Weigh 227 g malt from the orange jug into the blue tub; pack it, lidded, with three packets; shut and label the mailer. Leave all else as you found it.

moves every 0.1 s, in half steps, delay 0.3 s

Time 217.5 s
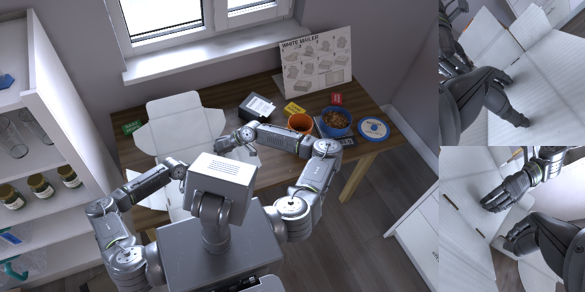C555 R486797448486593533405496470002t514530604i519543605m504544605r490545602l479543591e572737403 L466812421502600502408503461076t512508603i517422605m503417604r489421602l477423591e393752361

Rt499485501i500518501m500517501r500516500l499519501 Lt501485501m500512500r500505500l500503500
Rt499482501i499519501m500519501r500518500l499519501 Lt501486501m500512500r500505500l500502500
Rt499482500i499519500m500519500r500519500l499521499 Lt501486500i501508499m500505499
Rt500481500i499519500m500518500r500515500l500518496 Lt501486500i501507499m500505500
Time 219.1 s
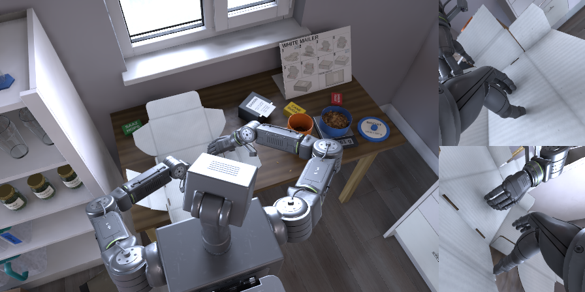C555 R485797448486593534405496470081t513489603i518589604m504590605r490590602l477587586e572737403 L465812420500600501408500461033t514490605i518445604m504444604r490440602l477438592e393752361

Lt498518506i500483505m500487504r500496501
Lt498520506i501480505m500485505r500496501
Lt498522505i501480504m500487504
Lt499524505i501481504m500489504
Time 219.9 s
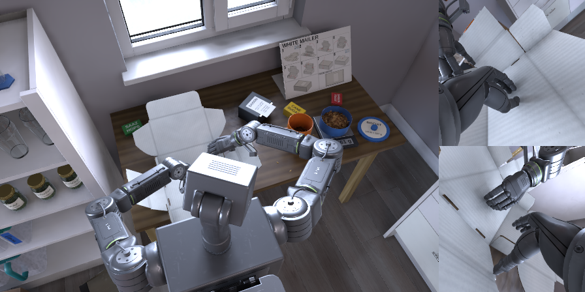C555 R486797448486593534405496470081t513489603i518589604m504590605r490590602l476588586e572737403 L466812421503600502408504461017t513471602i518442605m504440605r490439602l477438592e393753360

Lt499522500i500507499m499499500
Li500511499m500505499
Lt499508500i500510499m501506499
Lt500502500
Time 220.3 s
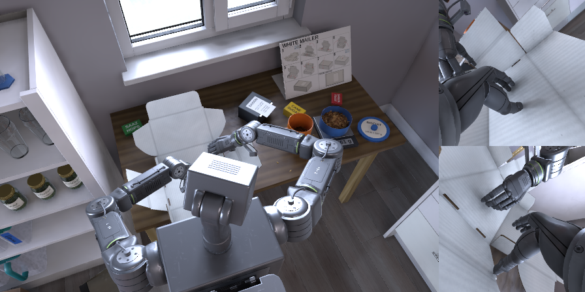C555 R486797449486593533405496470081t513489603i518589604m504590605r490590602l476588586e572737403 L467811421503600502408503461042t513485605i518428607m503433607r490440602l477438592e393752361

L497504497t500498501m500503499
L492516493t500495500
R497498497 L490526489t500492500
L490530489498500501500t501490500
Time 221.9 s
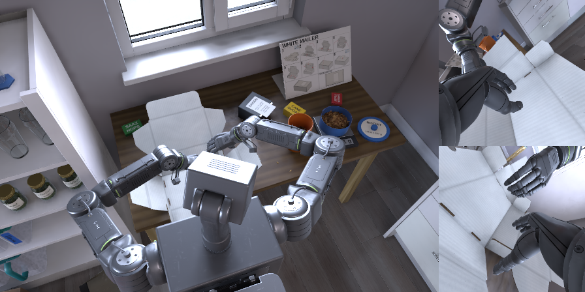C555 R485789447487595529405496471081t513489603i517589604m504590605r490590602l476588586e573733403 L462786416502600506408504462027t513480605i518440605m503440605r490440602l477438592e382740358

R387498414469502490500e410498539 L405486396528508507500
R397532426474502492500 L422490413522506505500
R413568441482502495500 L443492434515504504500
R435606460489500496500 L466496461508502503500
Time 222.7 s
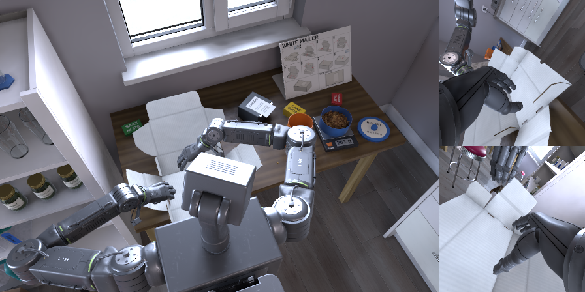C555 R457787424498600500404498473081t513489603i517589604m504590605r490590602l476588586e551734413 L434779387498594533405508470028t513481605i518440605m503440605r490440602l477438592e359731317

R493558494e482526491 L505554496520500506500
R499546498e488518492 L506568495526500508500
R499538498 L506566495526500508500
R502526499 L506544495519500507500
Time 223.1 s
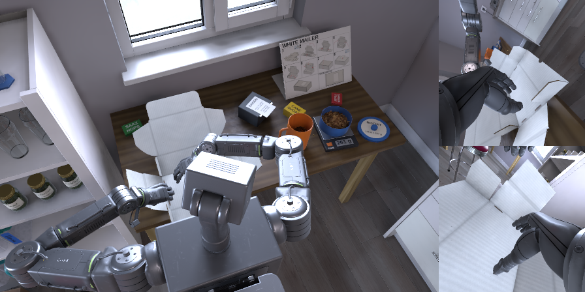C555 R452805422498600499404498472081t513489603i517589604m504590605r490590602l476588586e543744411 L433780387497594535405508470028t513481605i518440605m503440605r490440602l477438592e359731315

L504522498
hold
Rm499500501
hold
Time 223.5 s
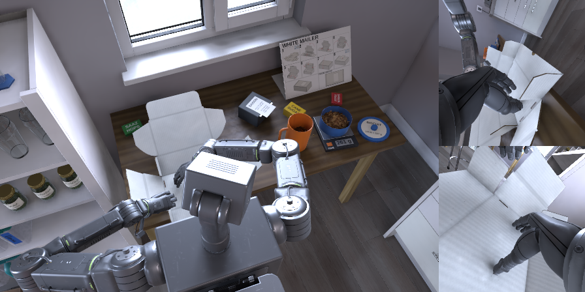C555 R452812422498600499404498472081t513489603i517589604m504590605r490590602l476588586e541747409 L434791386493588547405508471028t513481605i518440605m503440605r490440602l477438592e360737313

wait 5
Rt500501500
hold
hold
hold
hold
Rt500502500
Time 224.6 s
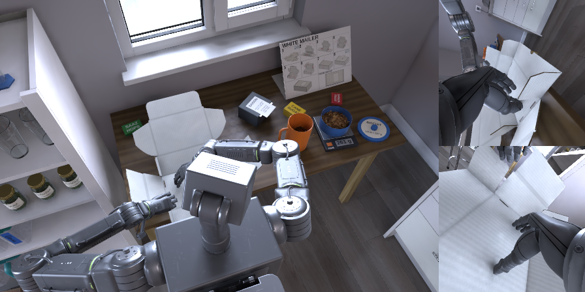C555 R452812422497600500404497472081t513489603i517589604m504590605r490590602l476588586e542747409 L434792387492587549404507471028t513481605i518440605m503440605r490440602l477438592e361738313

Rm499499500
Rt500502500
Rt501503501 L502500499
Rt501504501
hold
R502502499500502500500
Rm498499501 L502498499
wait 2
Rm499498501
hold
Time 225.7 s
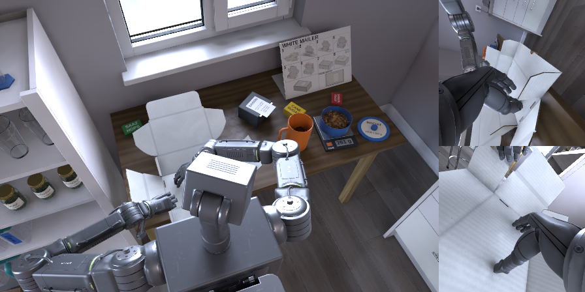C555 R452812422497600500404497473081t513491603i517589604m503590605r490590602l476588586e542747409 L434792387492587549405507471028t513481605i518440605m503440605r490440602l477438592e361738313

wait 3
Rm500499500
hold
hold
R502510499 L501520497507500501500t500496500i500504500m500504500r500504500l500503500
R502516499 L501538497513500505500t500494500i500506500m500505500r500505500l500504500
L500548496518500505500m500505500r500505500l500504500
R504516498 L500544496518500505500t500495500i500506500m500505500r500505500l500505500
R504516498 L499530498t500495500i500506500m500505500r500505500l500505500
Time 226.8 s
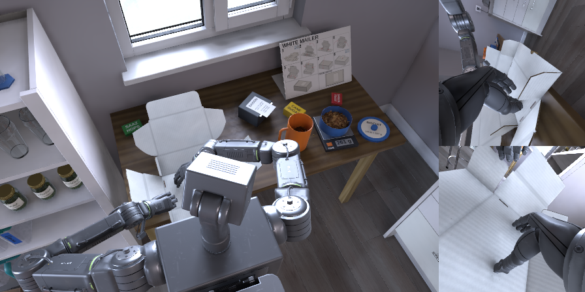C555 R452812422497600500404497473081t513491603i517589604m503590605r490590602l476588586e542747409 L434792387492586550405507471027t513480605i518441605m503441605r490441602l477439592e361738312

Rm500499501 Lt500495500i500506500m500505500r500505500l500506500
Rt500504501 L500504500t500495500i500506500m500505500r500505500l500506500
Lt500495500i500506500m500506500r500505500l500506500
Lt500495500i500506500m500506500r500505500l500506500
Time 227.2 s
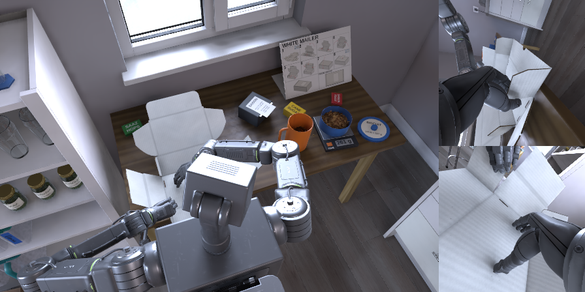C555 R451812422497600500404497473081t513491603i517589604m503589605r490590602l476588586e541747409 L434800386490581558404508472013t513473605i518449606m503447605r490448602l477445592e362743309

Lt500494500m500506500r500505500l501506500
Lt500493498i499505498m500501499r500507500l501507500
L500500504496500500500t502481491i499511495m501503497
R504516498500496500500 L499498516477500493500t503471484i498515492m501505496
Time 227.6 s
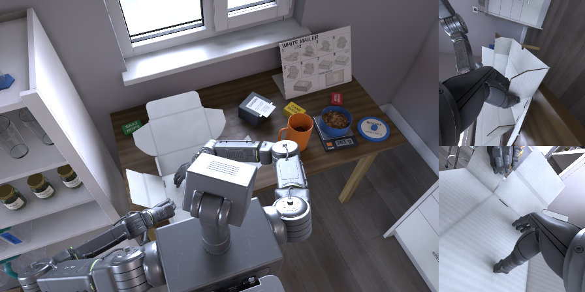C555 R451812422497600500404497473081t513491603i517589604m503589605r490590602l476588586e541747409 L434800386489581558404508472002t513468605i518455606m503454606r490454602l476452592e363744309

Rt499504501 L495494533454500486500t504469483i499516492m501506497r501505497
R504516498499494498500t499504501 L492494545436500481500t503469483i497518491m500506497r501505497l500502499
R504516498497494499500m501500501 L491498553428500478500t503470484i496519491m500507497
R504516498497492499500 L489504558431500479500
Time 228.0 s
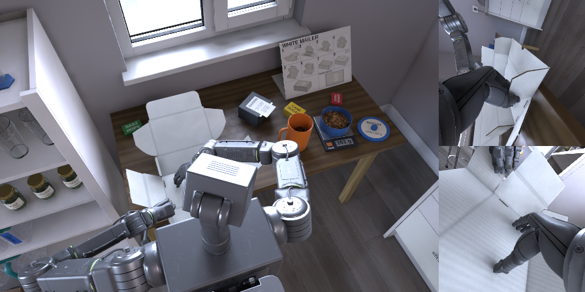C555 R451812422497600500404497473081t513491603i517589604m503589605r490590602l476588586e541747409 L434800387490583555404507472000t513467605i519457606m504457604r489459603l477459592e362743311

L488514561440500479500
R502516499500494500500m503500501 L489524556458502486500
Rt498503500 L490530549476500491500
Rt497503500 L493526532
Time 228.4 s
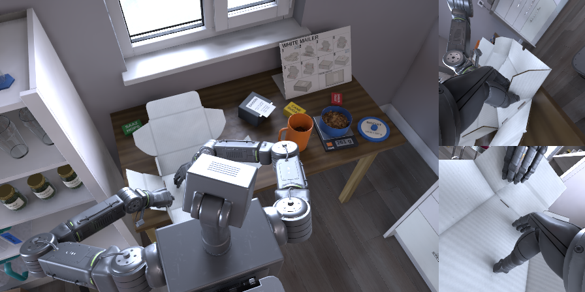C555 R452812422497600500405497470081t514491603i517589604m502590605r490590602l476588586e541747409 L433800393501598520405507469000t514466604i518456606m504456604r489460602l477461591e363736327

Rm502499501 Lt502471484m500508496r502509496
Rt496503500
Rt495503500m502498501
Lr503511495
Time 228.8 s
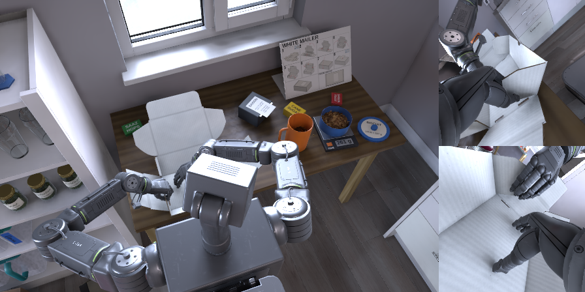C555 R452812422497600500405497469081t515491603i517589604m503591605r490590602l476588586e540747409 L431802400508600500406507468000t514466604i518457606m504456605r488456604l477461591e367738336

hold
Rt494504500m501497501
hold
L503516507503500501500
Rt493504500m500496501 L507528521505500502500r503511494
L509540529508500503500e517516523
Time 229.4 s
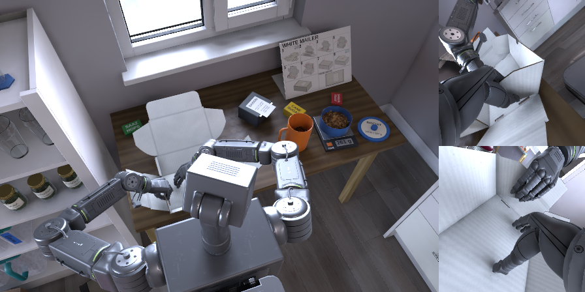C555 R452812422497600500405497469081t515490602i517589604m504591605r490590602l476588586e540747409 L431803401508600500406507468000t514466604i518457606m502456605r488457604l477461591e367739337

Rm500495502 L505548531511500504500
R503516501t493504501 L502550523t502470484i498516492
L500546515
L500538509
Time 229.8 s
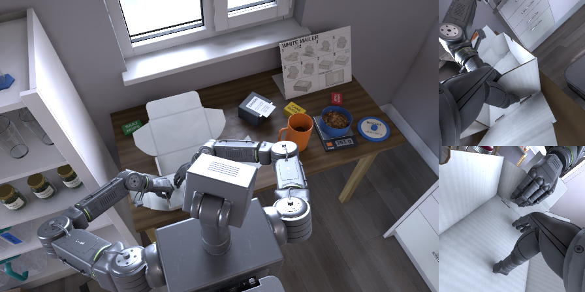C555 R452813422497600500405497469081t514490602i517589604m504591605r490590602l476588586e540747409 L432806404507600502405507468000t513467604i518458605m502456605r489456605l477461591e368740339

Li499514493r502513493
Lt504468483i499516492r501509496
Rm501495501
Rt499504500
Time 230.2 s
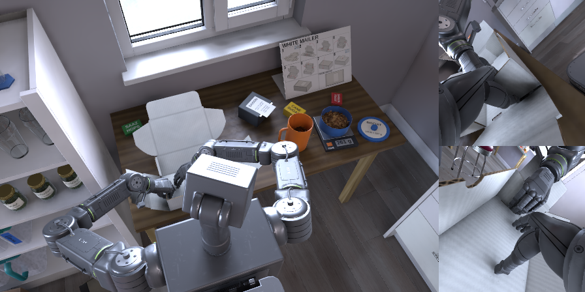C555 R451812422497600500405497468081t510490603i517589604m503590605r490590602l476588586e540748409 L432811406506600505405508469000t512468605i517459605m502457605r489456604l477461591e370743341

Rm502495501 L500522504
Rt500504500
hold
R503516501497498499500t501503501
R503502501t502513503i500491501m501492500r500495500l500497502
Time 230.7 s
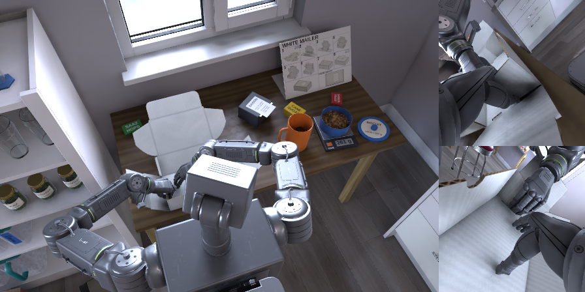C555 R452812422497600501405497468081t509491602i517589604m503591605r490590602l476588586e540748409 L432811406506600506405507469000t512468605i517459605m502457604r488456605l477461591e370743341

R503474501t503518503i500485501m500488500r500490500l500492504
R503432501t503518502i500485500m500487500r500489500l500491504
R499386503t502513500i500487500m500488500r500489500l501491504e519442522
R510366507500500500500t501508499i500487500m500488500r500489500l501492502e531426523
R527364520505500502500t500507500i500488500m500488500r500489500l500489501
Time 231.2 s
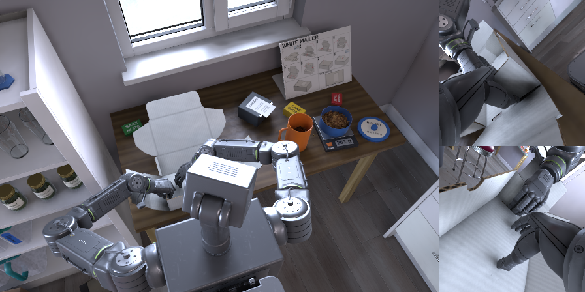C555 R452810422498600500405498468065t511502605i517577605m504582605r490582602l476582589e541747409 L432811406506600505405507469000t513468605i517459605m502457604r488456604l477461591e370743341

R554386541511502504500t500507500i500495500m500488500r500489500l500487500
R583418565519502507500t500501500i500496500m500495500r500490500l500490500
R607450583522502510500t500502500m500495500r500495500
R618466593527502510500t500502500m500497500r500496500
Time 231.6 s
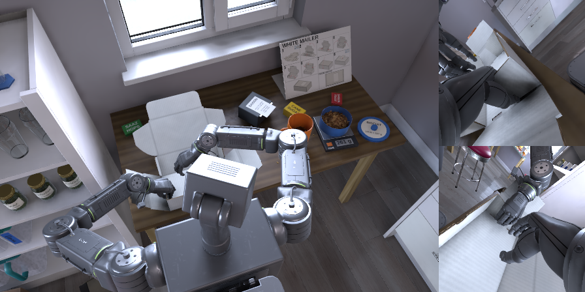C555 R454788424497600502405498468039t512514604i517562605m503567605r490569602l477570592e546736413 L432811406506600505405508469000t513468605i517459605m502457604r488456604l477461591e370743341

R619478595526504508500t500503500m500497500e587482468
R615490590526504508500t500504500i500498500m500499500
R592510574520504506500t501515497i500492498m500496499
R556538545513502505500t500501500i501500500m499500500
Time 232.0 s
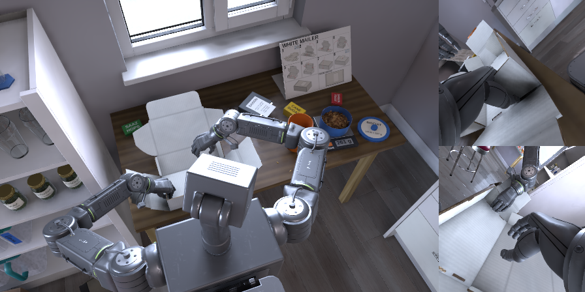C555 R472779438491598516405496469031t512517604i517560605m504561605r490561602l477562592e561731410 L432811406506600505405507469000t513468605i517459605m502457604r488456604l477461591e370743340

R523548520i500503501m500500501
R503536507
hold
hold
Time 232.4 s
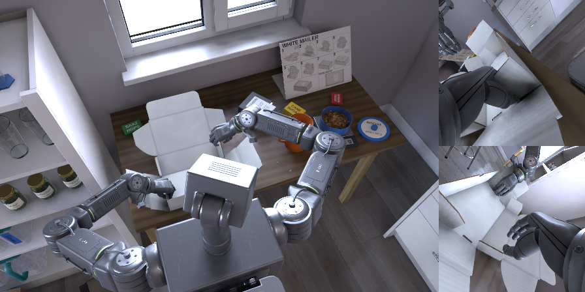C555 R486781449487596527405496470021t513524603i518556604m503559605r490560602l477562592e572730405 L432811406506600505405507469000t513468605i517459605m502457604r488456604l477461591e370743340

Rm500500499
hold
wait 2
R500504504
R499506507
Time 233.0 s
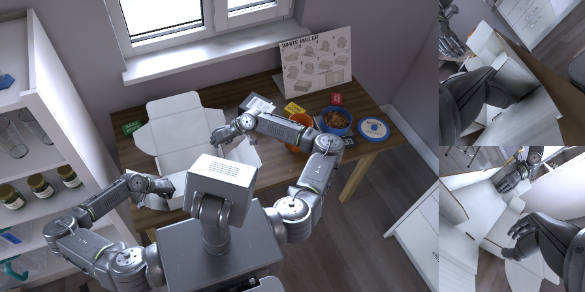C555 R486784449488595527405496470028t512519604i517560606m503560605r490560602l477562592e572732405 L432811406506600505405507469000t513468605i517459605m502457604r488456604l477461591e370743340

hold
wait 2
R499506503i500498499r500499500
R498528501t500504500i500494499m500496500r500494500l500495500
R496554502i500495500
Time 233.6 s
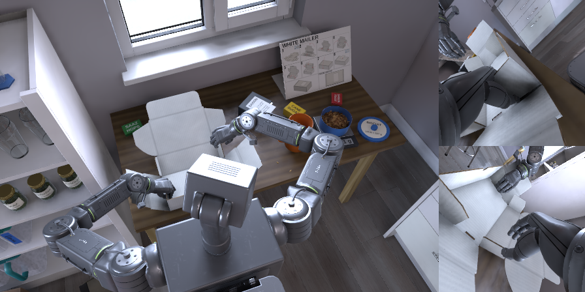C555 R486784450488595527405496470028t512519604i517560606m503560605r490560602l477562592e571733405 L432811406506600505405507469000t513468605i517459605m502457604r488456604l477461591e370743340

R496568500t500504500m500496500r500494500l500495500
R496564502t500504500i500496500m500496500r500494500l500495500
R496544502i500495500m500496500r500494500l500495500
Rt500503500i500495500m500496500r500494500l500495500
